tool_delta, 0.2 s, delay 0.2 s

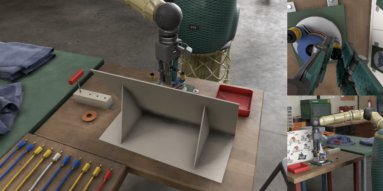R 56 542 785, -1 100 0, -75 -1 -67, 17. Camera 658, -4 62 78, 100 7 0

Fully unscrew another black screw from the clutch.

R500499500501501402483
